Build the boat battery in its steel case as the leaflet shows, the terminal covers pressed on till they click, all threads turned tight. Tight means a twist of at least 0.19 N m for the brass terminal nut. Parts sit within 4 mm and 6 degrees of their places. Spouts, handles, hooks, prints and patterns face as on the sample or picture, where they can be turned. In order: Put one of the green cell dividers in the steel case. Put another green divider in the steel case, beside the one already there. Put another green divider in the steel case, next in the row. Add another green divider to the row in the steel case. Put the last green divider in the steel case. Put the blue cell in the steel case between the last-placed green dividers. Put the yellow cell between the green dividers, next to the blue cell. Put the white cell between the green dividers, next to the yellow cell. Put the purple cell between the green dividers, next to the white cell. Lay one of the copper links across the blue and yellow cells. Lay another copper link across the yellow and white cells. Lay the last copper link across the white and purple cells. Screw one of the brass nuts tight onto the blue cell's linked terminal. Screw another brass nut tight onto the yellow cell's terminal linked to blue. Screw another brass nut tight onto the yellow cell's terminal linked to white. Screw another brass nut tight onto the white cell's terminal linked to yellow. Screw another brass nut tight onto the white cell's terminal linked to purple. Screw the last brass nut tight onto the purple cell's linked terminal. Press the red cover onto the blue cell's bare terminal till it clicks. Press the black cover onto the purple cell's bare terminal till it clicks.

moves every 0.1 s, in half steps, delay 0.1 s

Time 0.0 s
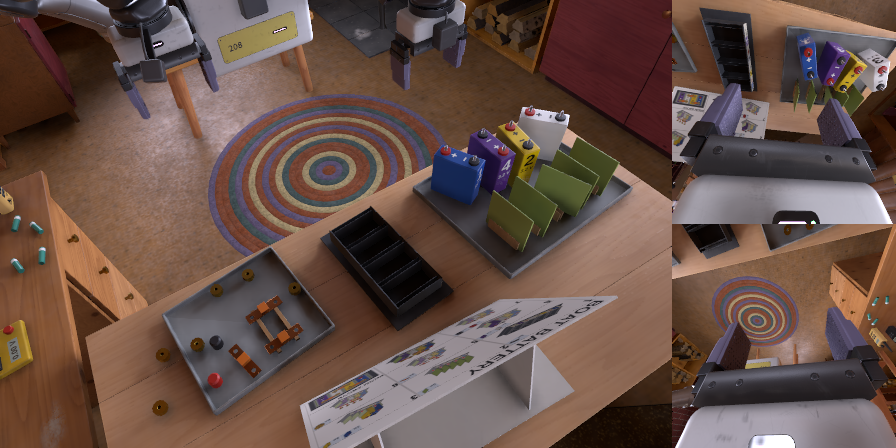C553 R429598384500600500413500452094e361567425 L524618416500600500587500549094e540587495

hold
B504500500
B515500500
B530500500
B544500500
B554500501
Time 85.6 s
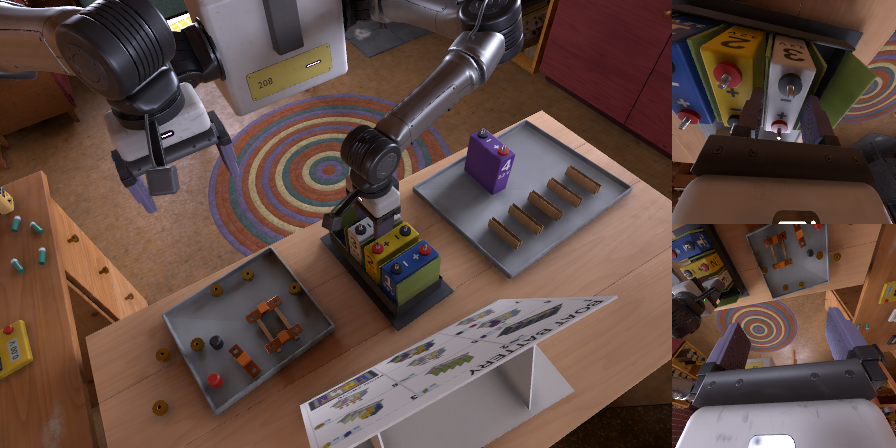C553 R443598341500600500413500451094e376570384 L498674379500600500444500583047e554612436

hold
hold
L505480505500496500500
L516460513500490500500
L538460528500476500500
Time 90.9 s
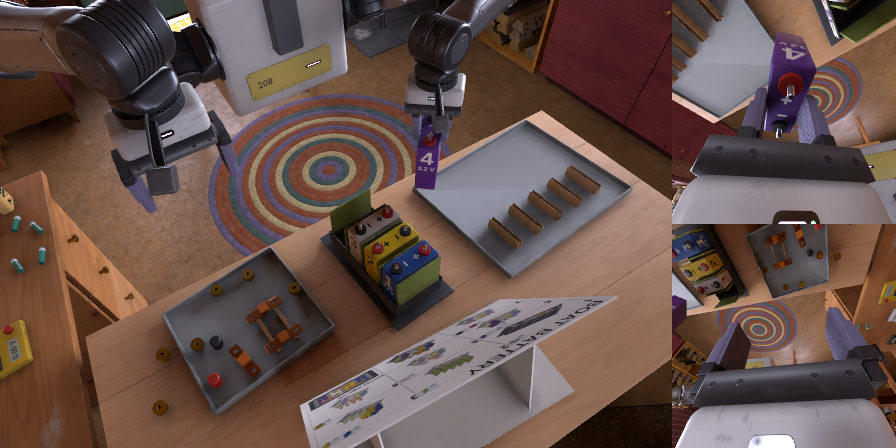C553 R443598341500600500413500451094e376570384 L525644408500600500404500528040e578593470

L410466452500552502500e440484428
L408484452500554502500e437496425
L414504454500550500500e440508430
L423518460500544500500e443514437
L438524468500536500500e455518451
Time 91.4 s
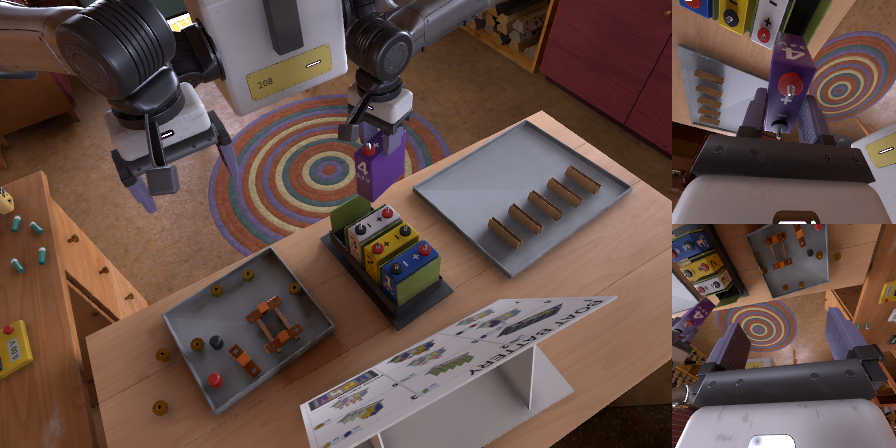C553 R443598341500600500413500451094e376570384 L501639395500600500428500569040e562591450

L459522477498526500500e467516465
L478514486498514500500e483510481
L493504495e493502493
Le498498500
hold
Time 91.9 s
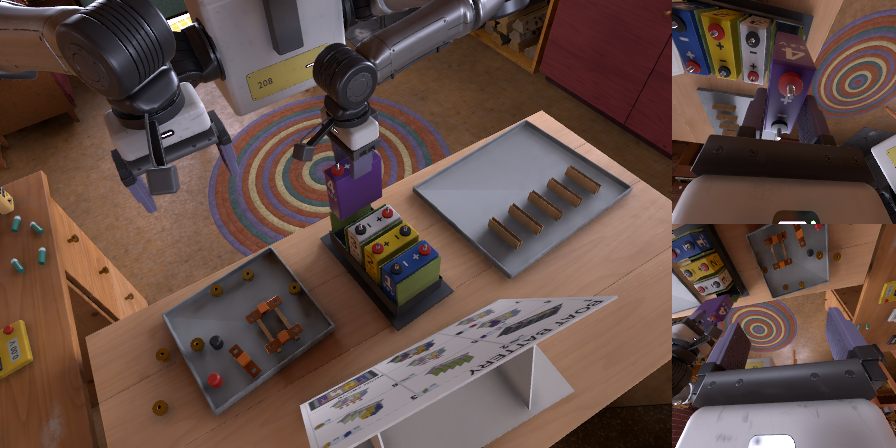C553 R443598341500600500413500451094e376569384 L490645390500600500444500583040e554594441

hold
hold
L502494498
hold
hold
L500494498
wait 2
L500504500
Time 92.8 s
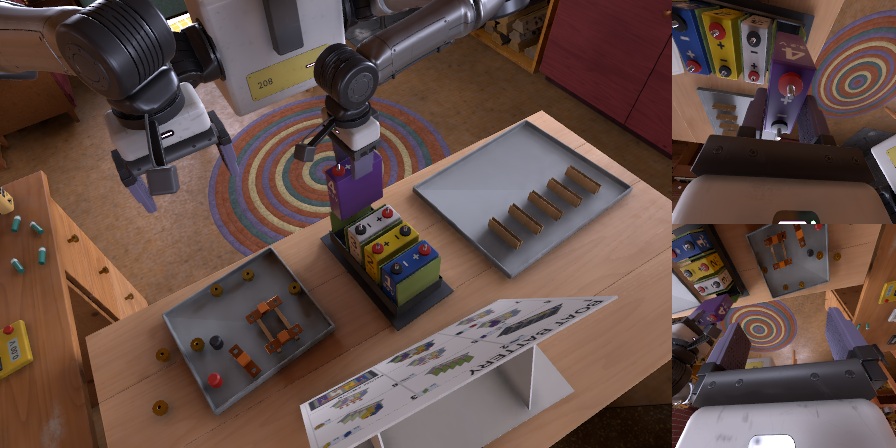C553 R443598341500600500413500451094e376570384 L491645390500600500444500583040e554594442

L500514500
L500518500
L500516498
L500520498
L500524500
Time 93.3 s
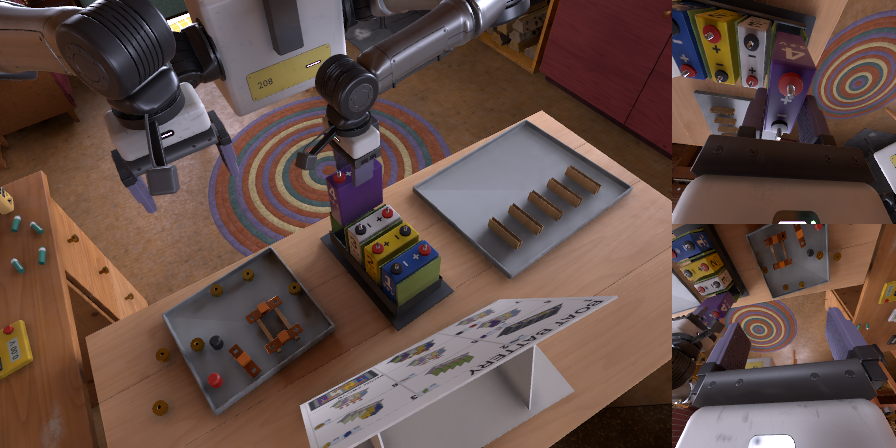C553 R443598341500600500413500451094e376570384 L491650390500600499444500583040e555597441

L502534500
L502540500
L500540500
L500532500
L500524500
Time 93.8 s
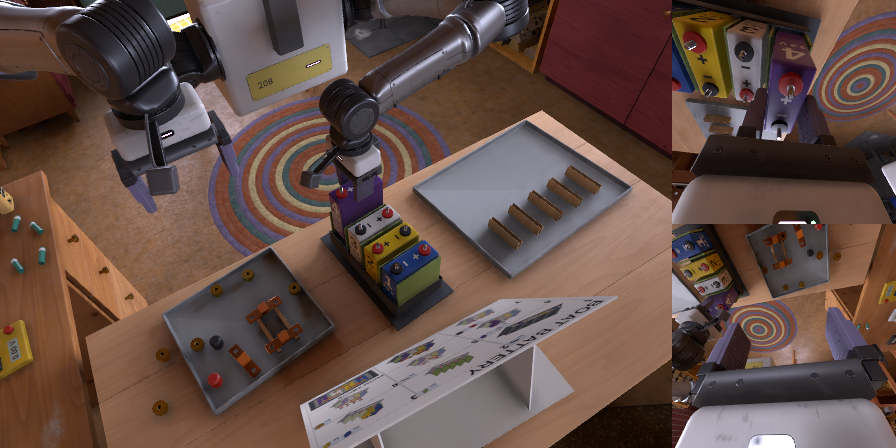C553 R443598341500600500413500451094e376570384 L491662390500600500444500583040e555603439

L500518498e500506498
L500516498e498504498
L500518498e500508498
L500522500e499512496
L500526500e501514496
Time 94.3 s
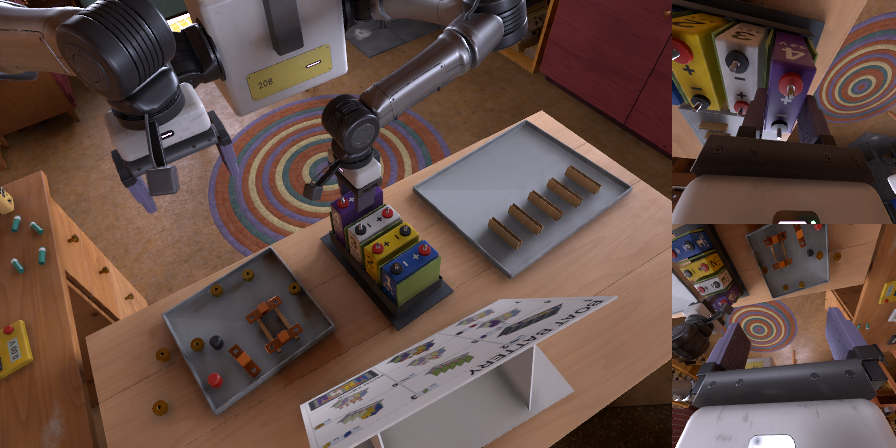C553 R443598341500600500413500451094e376570384 L491668390500600500444500583040e555606438

L500524500e499512496
L500520500e499512496
L500508498e498504498
hold
hold
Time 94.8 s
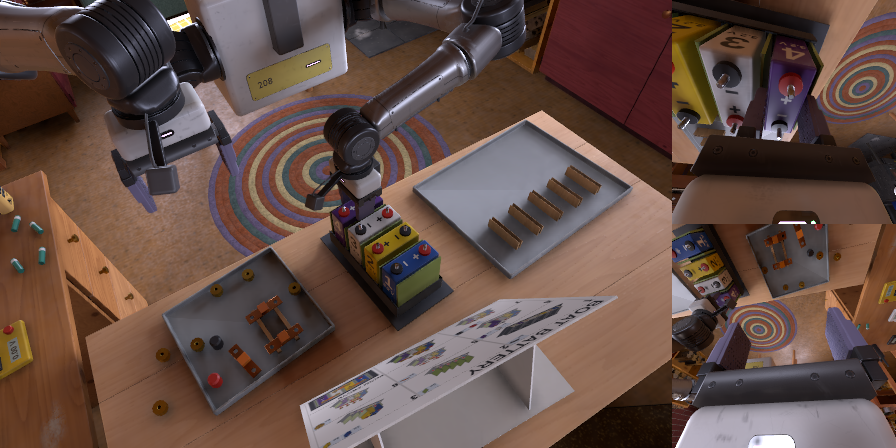C553 R443598341500600500413500451094e376569384 L491674390500600500443500582040e555609437

hold
L500500500500500500510
L500500500500500500507
hold
hold
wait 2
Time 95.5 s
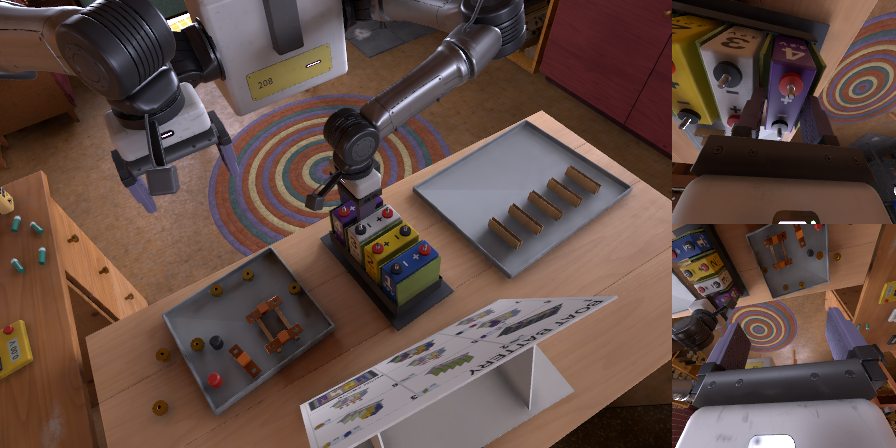C553 R443598341500600500413500451094e376570384 L491673390500600500444500583047e555609437

hold
hold
hold
hold
L500502500
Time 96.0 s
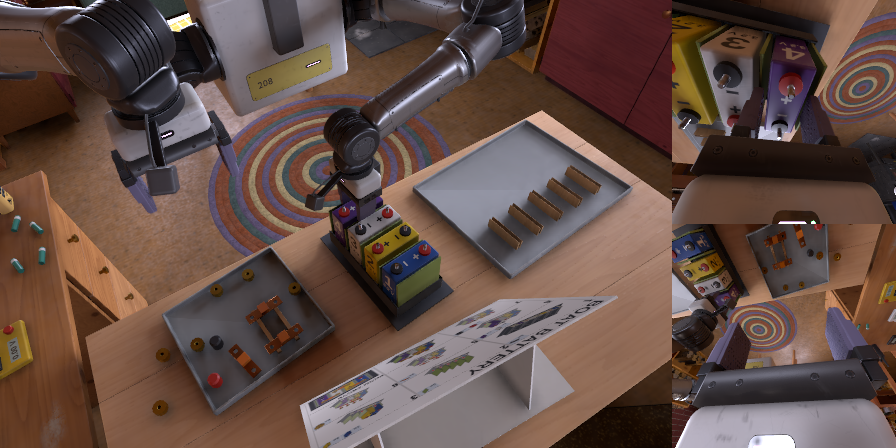C553 R443598341500600500413500451094e376570384 L491674390500600500443500583047e555609437

hold
hold
R502528498500498500460 L507478505
R507558495500498500460 L519454511
R509588493500496500460 L547444523
R511602492 L573452538
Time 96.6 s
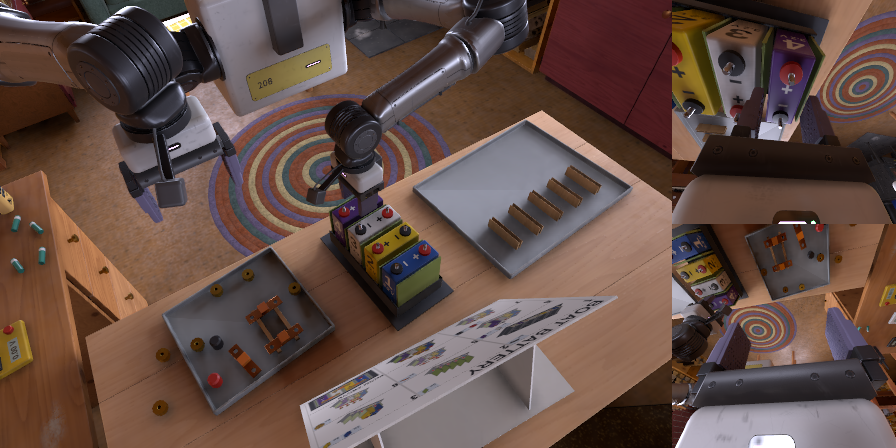C553 R444604340500600500413500451094e375572383 L492669391500600500444500583047e557607439

R513610492500496498460e491554468 L590462546
R513610492500496498460e494566463 L596472549
R512610490500496500460 L596476549
R512610490500496500462 L598478549e559492588
R511610492500494500500 L598478547e555494591
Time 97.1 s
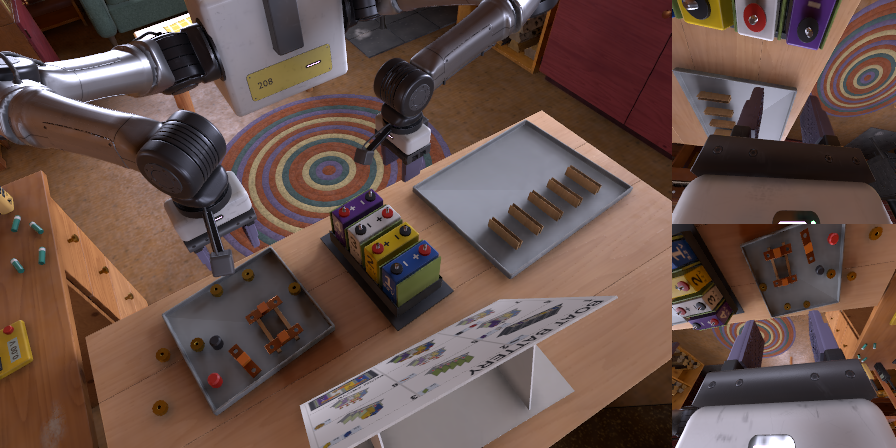C553 R447633338500600500415500447052e374586374 L515659403500600499443500582047e575603459

R513610492 L598480547e549500590
R513610492500496500500 L590480546
R511612492500496500500 L583482541
R512610490500494500500 L562486532
R512608490e519562479 L541490521
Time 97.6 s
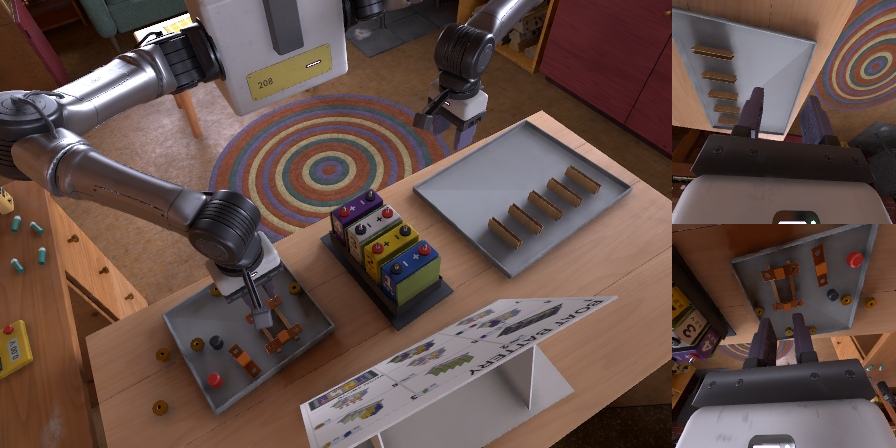C553 R450663335500600500417500444023e378599368 L540654415500600500444500583047e587603482

R511602492498496500500e519562481 L521496509
R509592493e521552485
R507570493500498498500e518536491 L500500500
R505548497500498498500
R500522498
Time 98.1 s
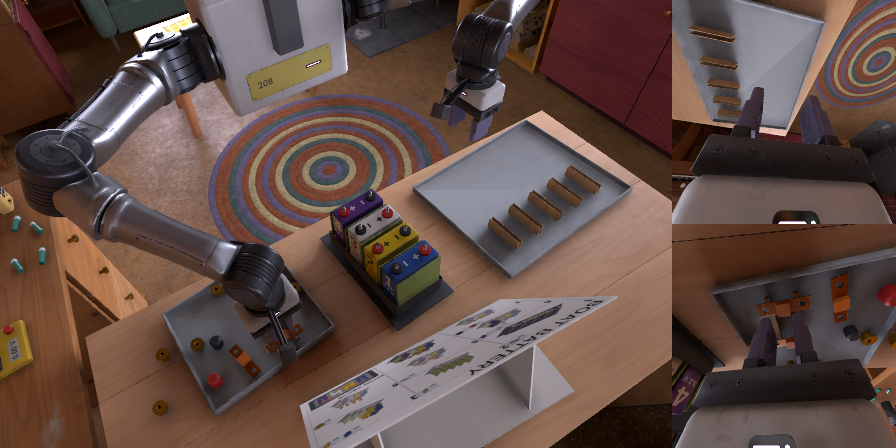C553 R453689333500600500419500441023e383613364 L546652418500600500444500583047e589604487

hold
hold
R500500500
R500502500
R502514500
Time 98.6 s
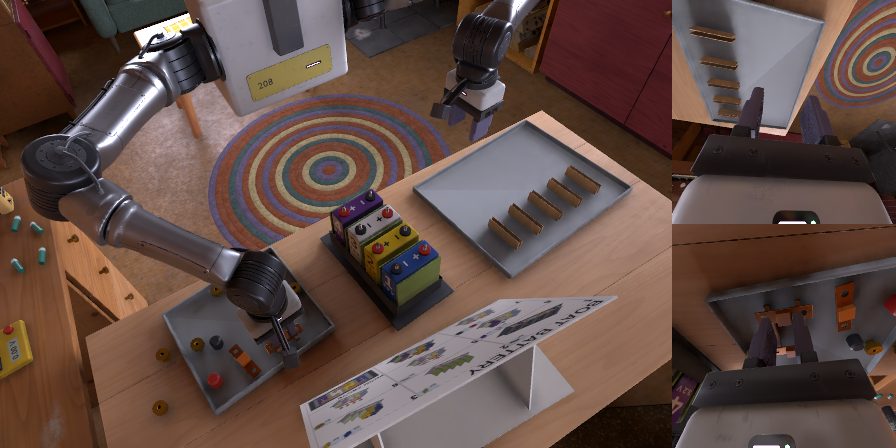C553 R453692333501600500419500441023e384614363 L546652418500600500443500583047e589604487

R502526500
R500530502
R500524500
R500512500
hold
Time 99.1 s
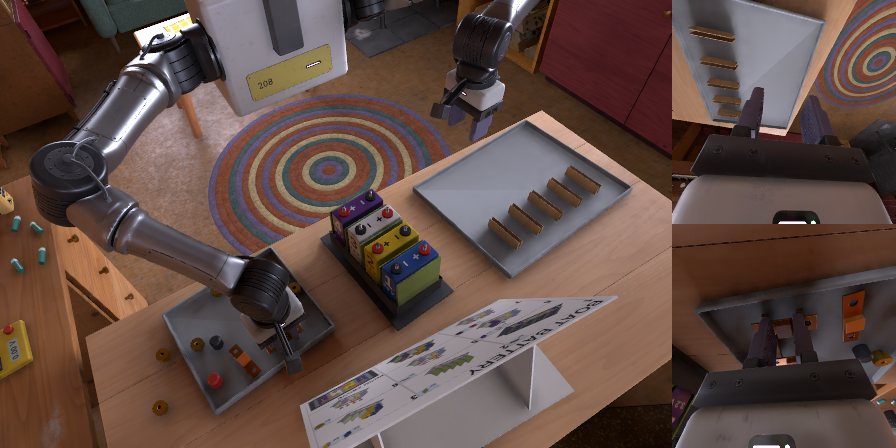C553 R453697333500600500419500441023e385617363 L546652418500600500443500583047e589604487

R500500500
hold
R500500500500500500477
hold
hold
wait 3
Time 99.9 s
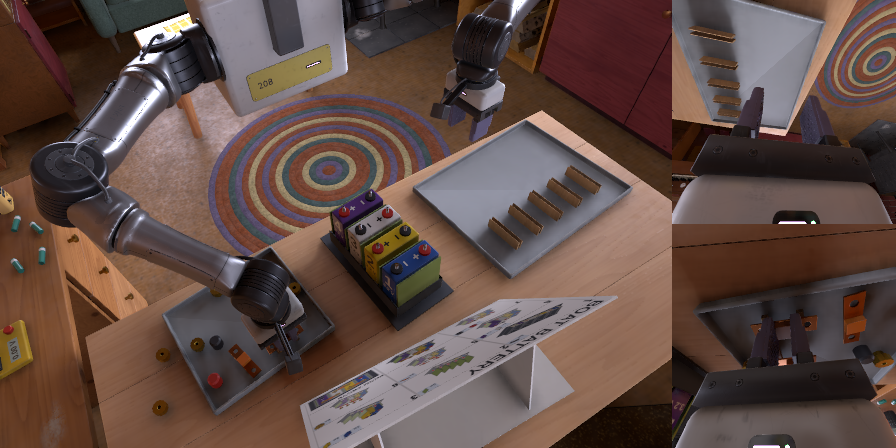C553 R453697333500600500419500441017e385617363 L546652418500600500443500583047e589604487

R500496500
R502474500500502500500
R508452503500506500500
R526438512500524500500 L500500500
R547436523500544500500e530458503
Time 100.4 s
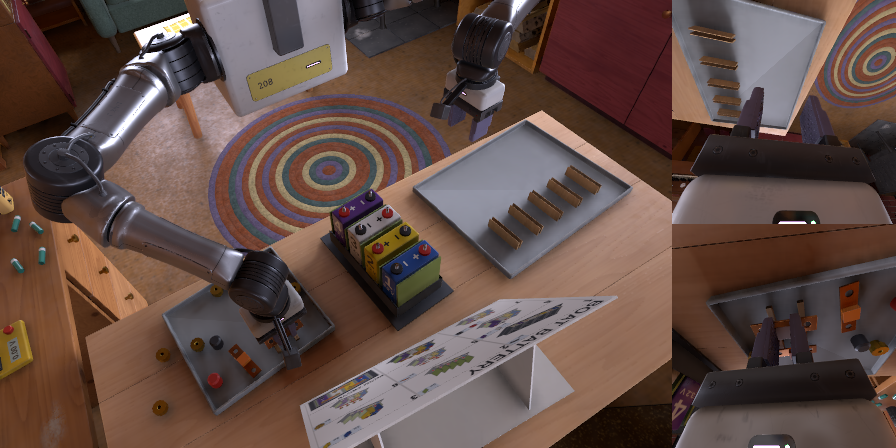C553 R455689334500600500415500447017e385613363 L546652418500600500444500583047e589604487

R566440532500558500500e548458501
R573446536502568502500e558462503
R577450538502572500500e566464504
R579450538500572500500
R579450538500574500500
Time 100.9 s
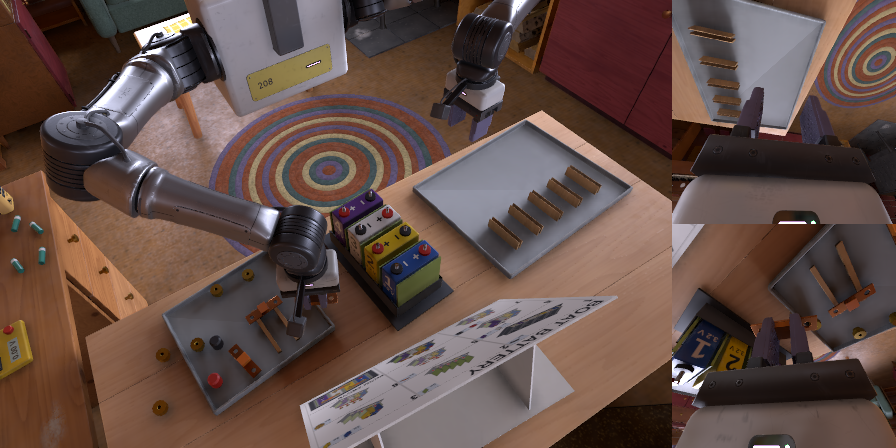C553 R473676343500600500400500499017e397604364 L546652418500600500443500583047e589604487

R579452540500574500500
R579454538500574500500
R577456538500572500500e571464523
R571470535500566498500e567468524
R562486532500558498500e559482521
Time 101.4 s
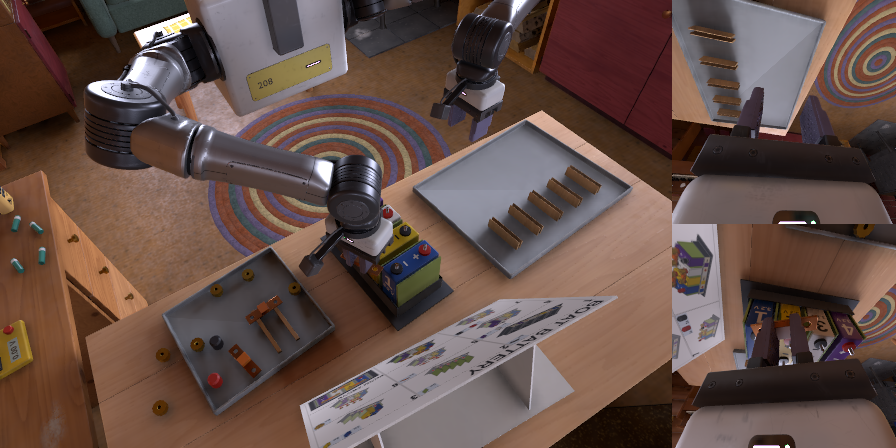C553 R494663353500600500421500562017e415595368 L546652418500600500443500583047e589604487

R547504523500546500500
R532510515500530500500
R517508509500514500500
R504504503
hold
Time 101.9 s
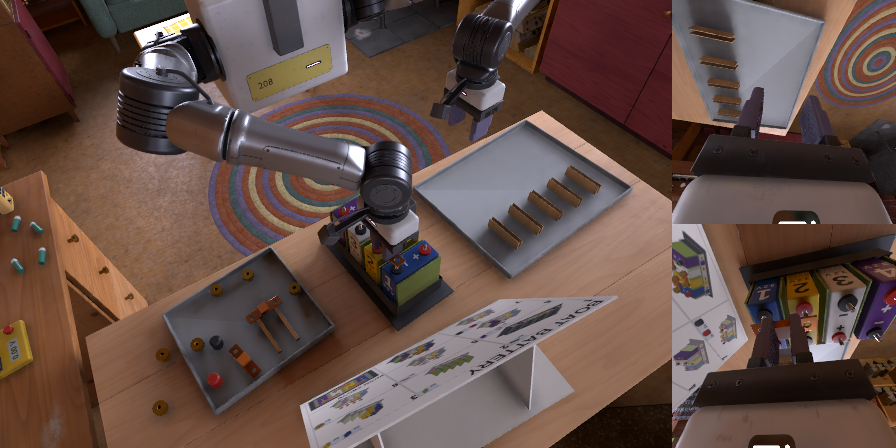C553 R503664358500600500443500582017e426593372 L546652418500600500443500583047e589604487

R498500500500500500500
R500500500
R500508500
R500516498498500500500
R498518500
R500518500
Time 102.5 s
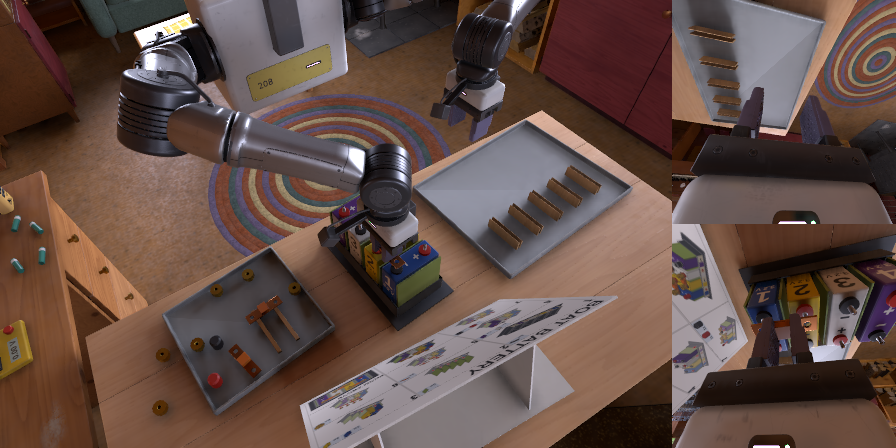C553 R503666357500600499444500583017e427595371 L546652418500600500443500583047e589604487

R500518498
R500516498
R500510500
hold
hold
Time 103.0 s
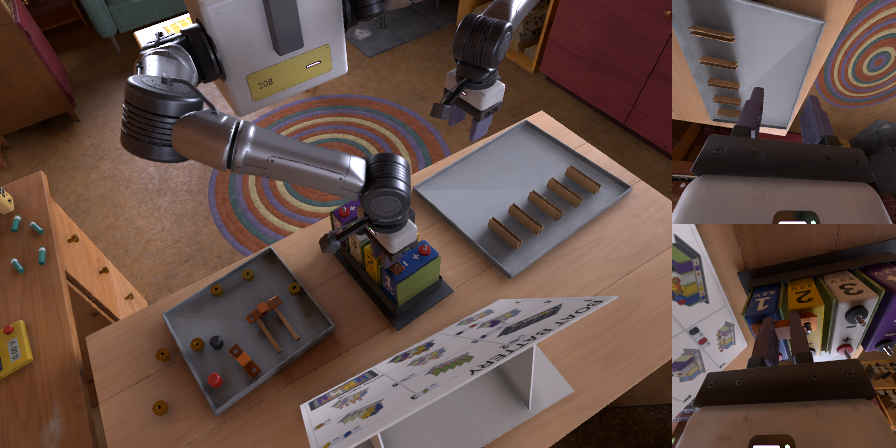C553 R503670357500600499444501583017e427596371 L546652418500600500443500583047e589604487

R500502500500500500510
R500502500500500500507
hold
hold
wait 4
R492480501500506500500
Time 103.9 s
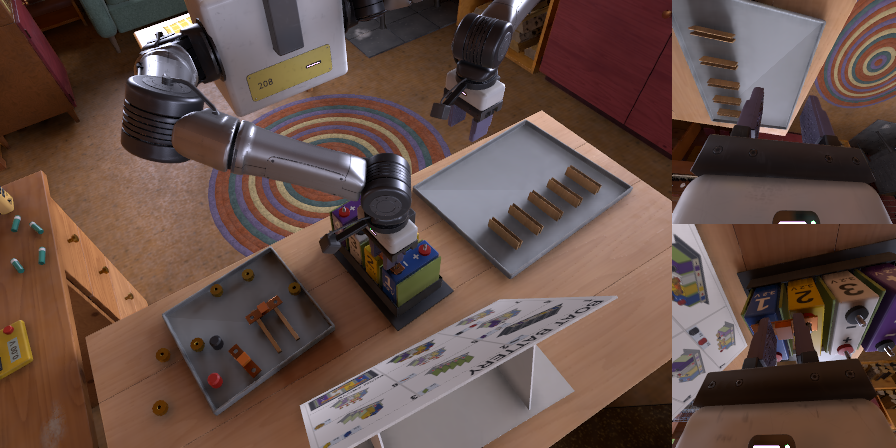C553 R503670357500600499444501583024e427596371 L546652418500600500443500583047e589604487

R482462499500514500500
R458464494500530500500
R433486488500546500500
R415512485500560500500
R407532486502568500500e416508481
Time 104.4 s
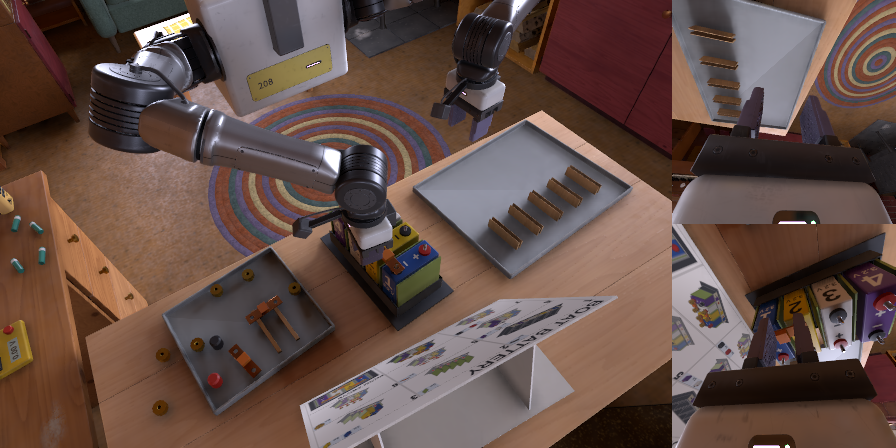C553 R492664356500600499468501595024e419591371 L546652418500600500443500583047e589604487

R405544487502568498500e407532476
R405548485500568500500e404544477
R407548486500568500500e409546484
R407548486500568500500e406548490
R407548486500568500500e410546496
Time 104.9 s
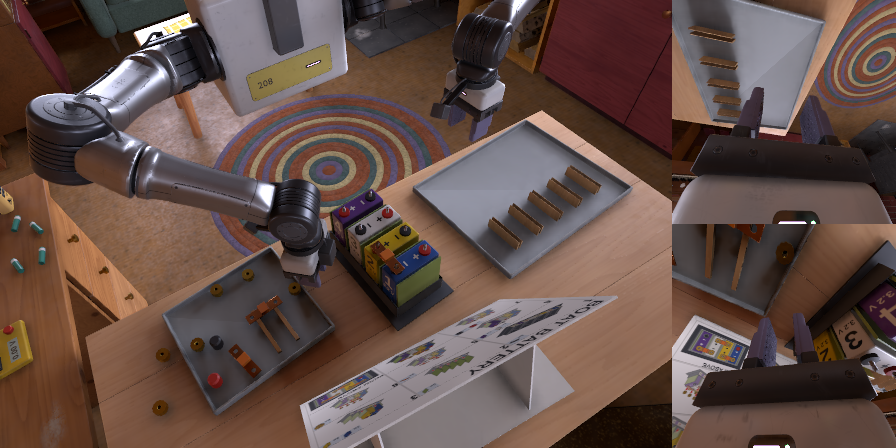C553 R464677352500600499536500593024e389601365 L546652418500600500443500583047e589604487

R407548486502568500500e415550501
R415548487502562500500e422544506
R427544489500552500500e434544508
R449536492500538502500e450542507
R468528495500524502500
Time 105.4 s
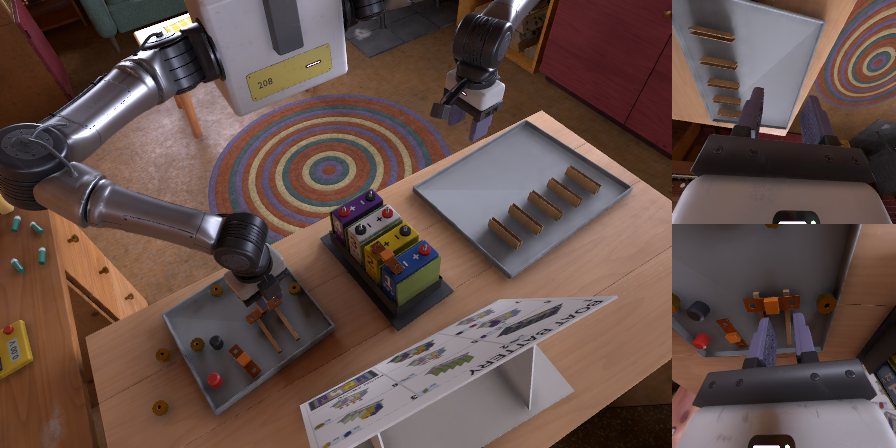C553 R445688349500600500576500565024e372610367 L546652418500600500443500583047e589604487

R486516496500512500500
hold
hold
hold
R500514502
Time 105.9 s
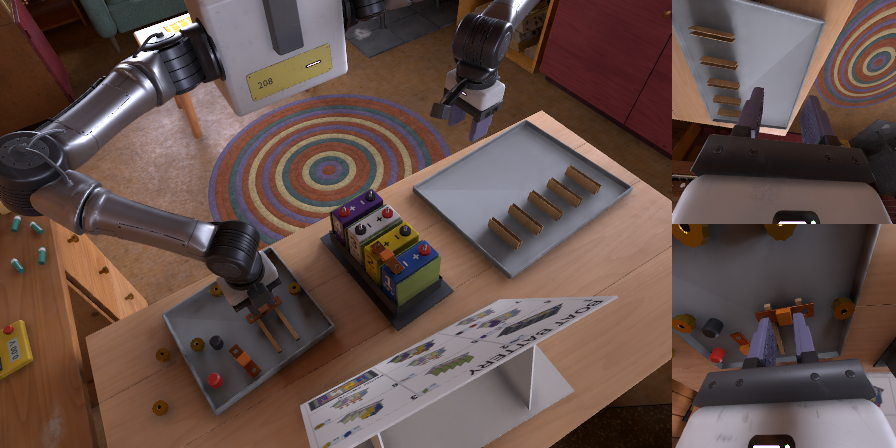C553 R442691348500600500581500559024e368614367 L546652418500600500443500582047e589604487

R500528502
R500532500
R500524500
R500512500
hold
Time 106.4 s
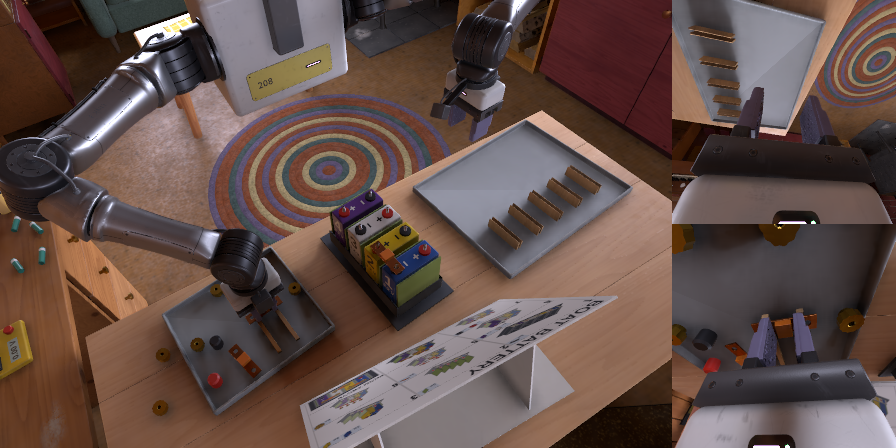C553 R442697348500600500581500559024e370617366 L546652418500600500443500583047e589604487

hold
R500500500500500500476
hold
hold
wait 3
R500496500
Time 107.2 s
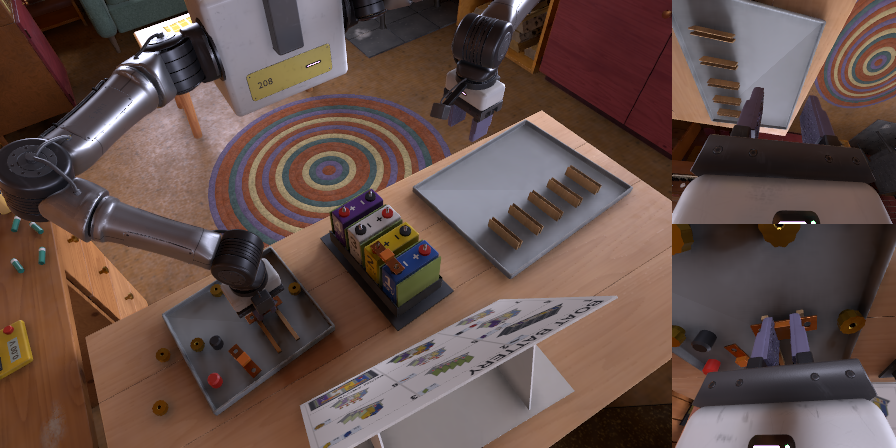C553 R442698348500600500581500559017e370617366 L546652418500600500443500583047e589604487

R502474500500498500500
R510448503500494500500
R528436512500480500500
R551436522500466500500e535464495
R572440531500454500500
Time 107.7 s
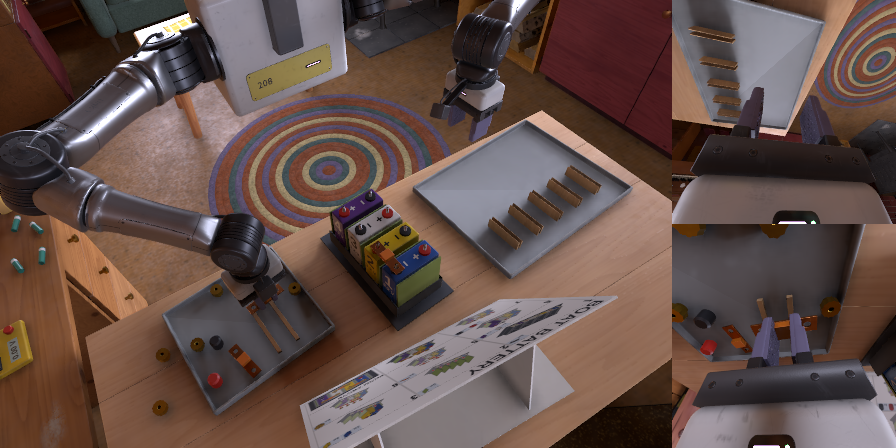C553 R446687350500600500574500567017e370614367 L546652418500600500443500583047e589604487

R581444537500448500500
R585448539500444500500
R587450540500442500500
R587450538500444500500e577470498
R587450538500444500500
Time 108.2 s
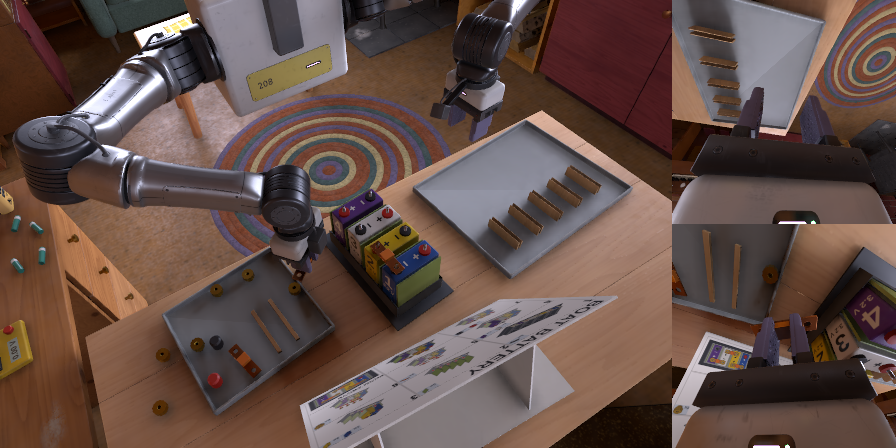C553 R468672360500600500533500594017e387606364 L546652418500600500443500583047e589604487

R587450538500442500500
R587458540500442500500
R593472541500440500500
R595488543500438500500
R591498540500440498500e589508514
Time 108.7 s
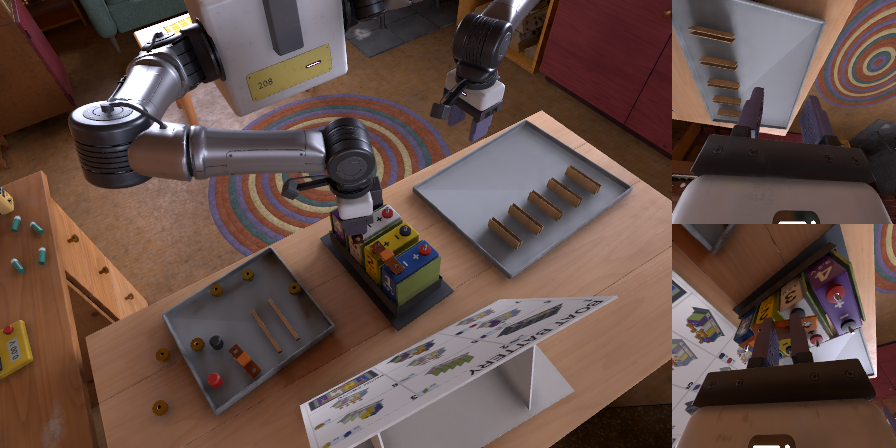C553 R492662371499600500479500598017e410601365 L546652418500600500443500583047e589604487

R579504536500448498500e578508516
R557510525500462500500
R536516516500474500500
R517512507
hold
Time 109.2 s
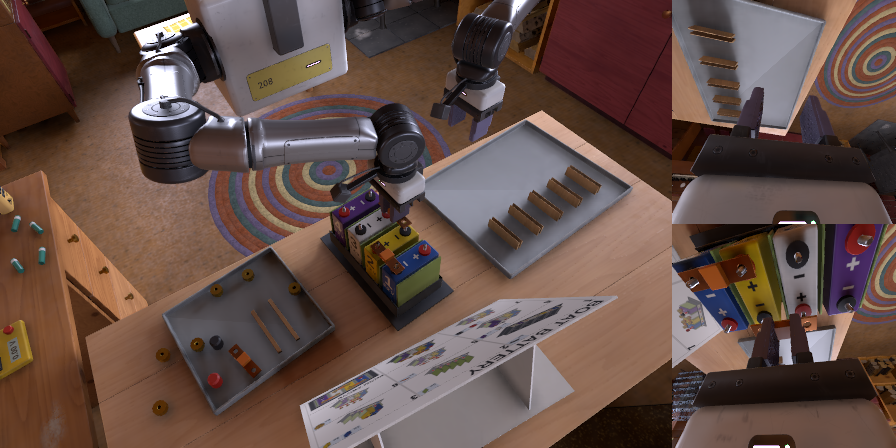C553 R508664378500600500444500583017e428604369 L546652418500600500443500583047e589604487

R500498500500500500500
hold
R500500500
R500508500
R500516500
R500518500
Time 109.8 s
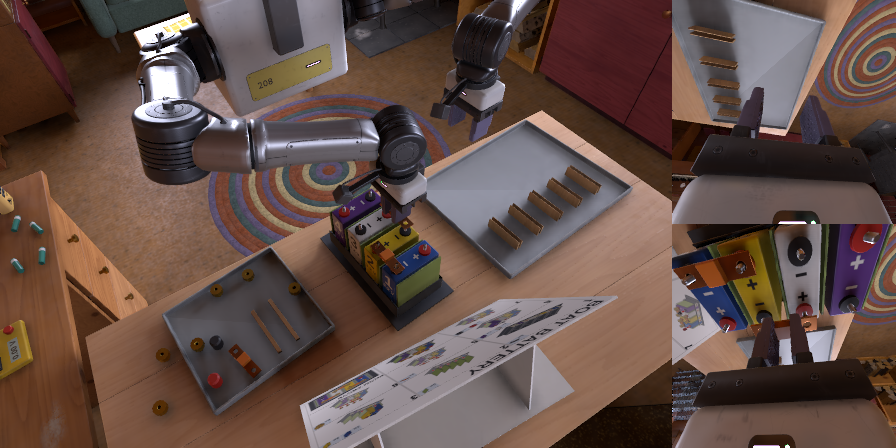C553 R509665378500600500444500583017e429605369 L546652418500600500443500583047e589604487

R500518500
R500518500
R500516500
R500510500
hold
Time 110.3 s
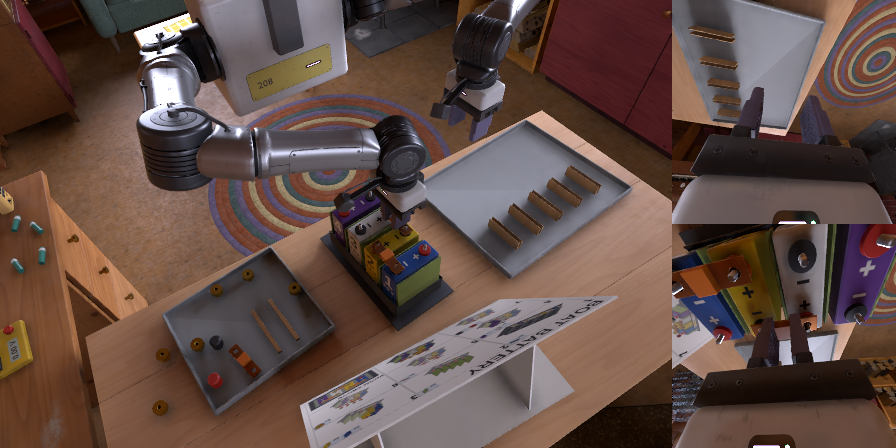C553 R509670378500600500444500583017e429607368 L546652418500600500443500582047e589604487

hold
R500502500500500500510
R500502500500500500507
hold
hold
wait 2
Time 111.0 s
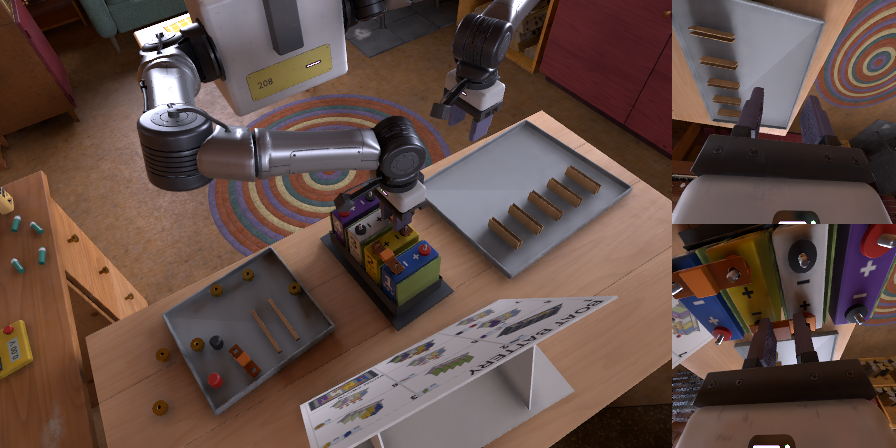C553 R509670378500600500444500583023e429608368 L546652418500600500443500583047e589604487

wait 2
R493478495
R484458487500498500500
R462460470500496500500
R438480454500494500500
R420494441500494500500
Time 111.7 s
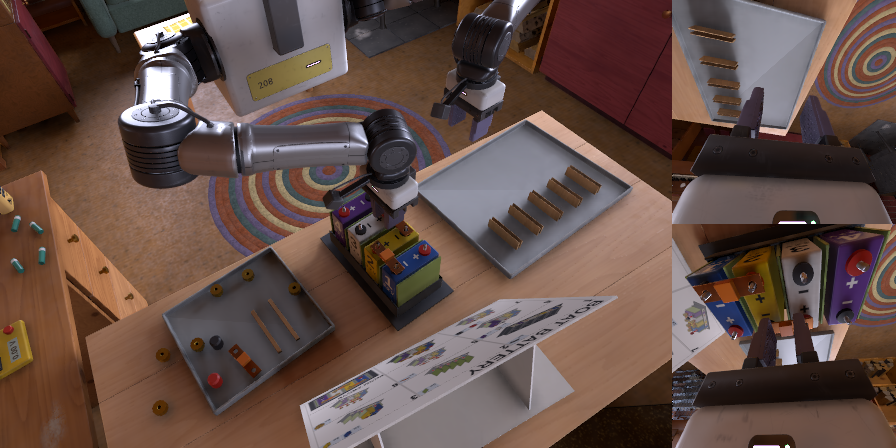C553 R503663373500600500443500582024e424605367 L546652418500600500443500582047e589604487

R413502436500494500500e411500484
R411516436500492500500e413508487
R413528436500492500500e417518489
R415540436500494500500e422526492
R416540439500494500500e426526497
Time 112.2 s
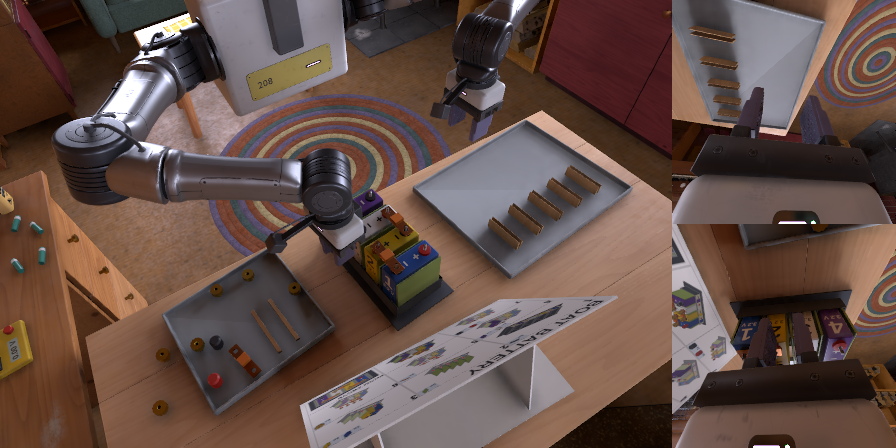C553 R480667357500600500437500578024e401606363 L546652418500600500443500583047e589603487

R416540439500492500500e429526499
R416542439500492500500e435526502
R417542437500494500500
R415542436500494502500
R416540439500494502500
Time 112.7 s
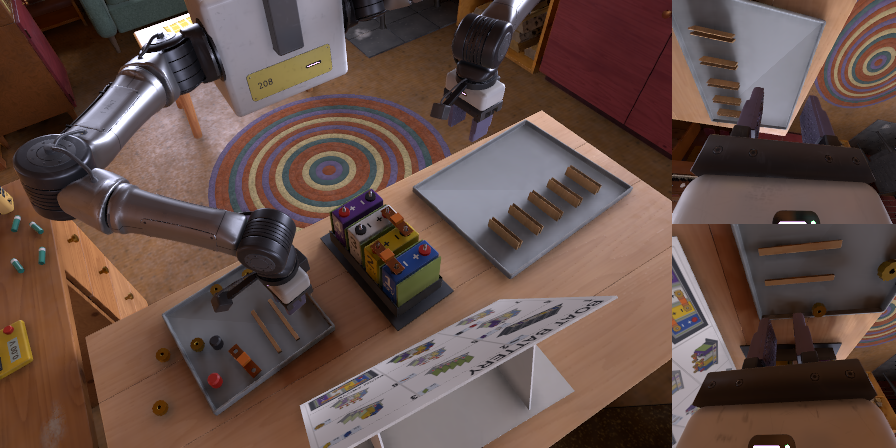C553 R457678340500600500432500574024e382614364 L546652418500600500443500583047e589604487

R418540439500494500500
R424542444498494500500
R433542451498494500500
R455540467500496500500e481514505
R475534480500498500500
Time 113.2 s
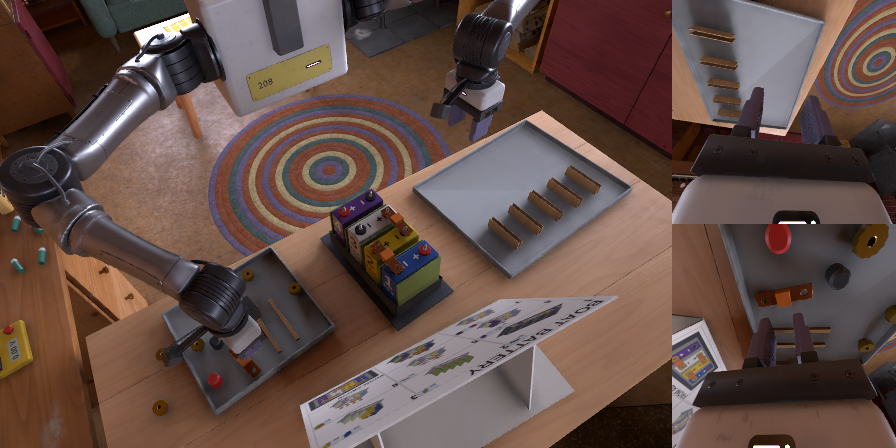C553 R436690325500600500428500570024e369622366 L546652418500600500443500583047e589603487

R491520491
R498508498
hold
hold
hold
R500514500
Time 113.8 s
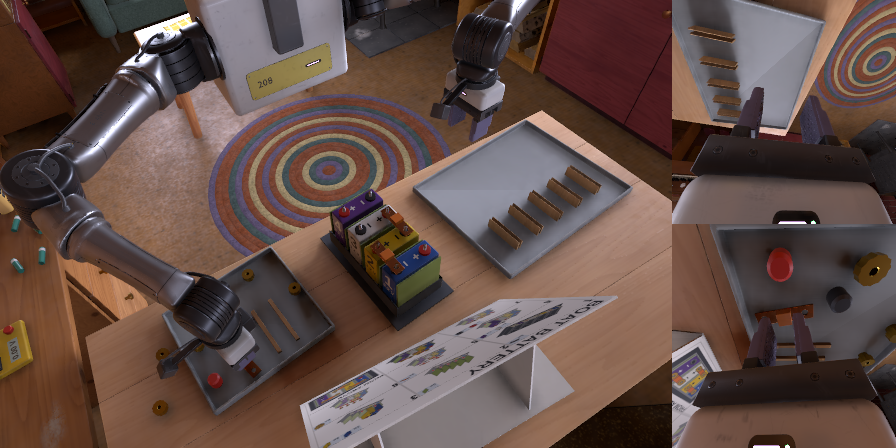C553 R435693324500600500428500569024e369623366 L546652418500600500443500583047e589603487

R500528500
R500530502
R500522500
R500512500
hold
